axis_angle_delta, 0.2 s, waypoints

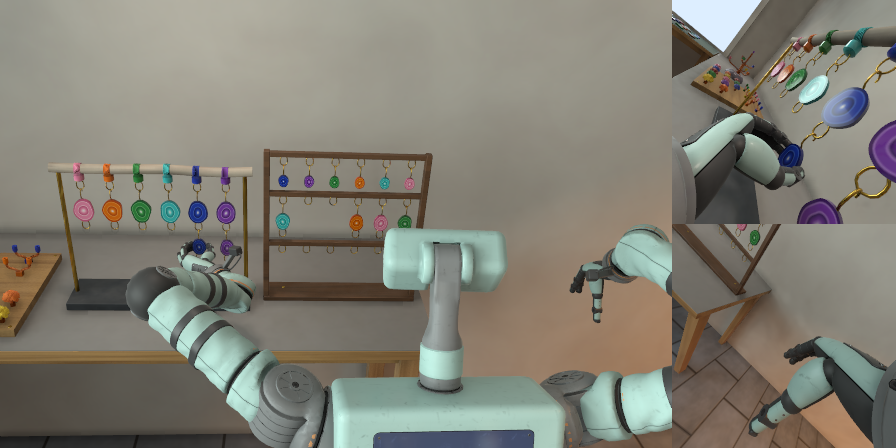R 387 -358 1024, 0 0 -100, 100 0 0, 81, tips 13 -10 103, 18 89 104, 3 90 105. L 718 431 951, 100 -1 0, -1 -100 0, 27, tips 13 -18 104, 18 -58 105, 3 -59 105. Base. Camera -585 250 1707, 88 -10 -47, -8 -100 6

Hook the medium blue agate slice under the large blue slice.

right position: 0.0 0.0 0.0; rotation: 0.88 -0.47 0.12 0.1
left position: 0.0 0.0 -0.2; gripper: 1.3; thumb: 0.1 -1.4 -0.3; index: 0.0 0.8 -0.2; middle: 0.0 0.4 -0.1
